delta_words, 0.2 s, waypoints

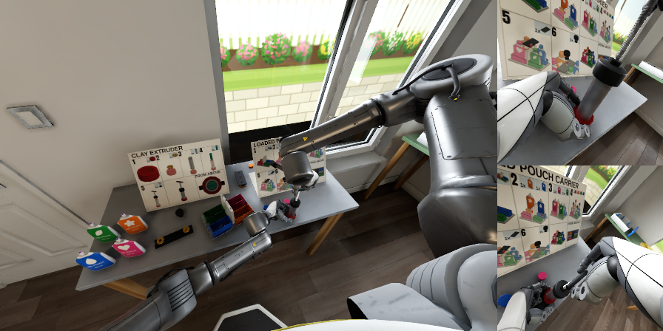R 206 537 417, 0 100 1, 75 0 66, 17, tips 15 27 134, 17 74 136, 7 47 80, -11 43 71. L 202 727 420, 82 57 -3, -3 0 -100, 26, tips 13 -19 134, 16 -75 135, 7 -48 68, -11 -47 60. Camera 744, 0 69 72, 100 0 0

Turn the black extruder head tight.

R near 1 cw 28 open 1t500500500i500500500m500501500r500500500 L right 0 close 15t499480496i503519495m500500500r500500500
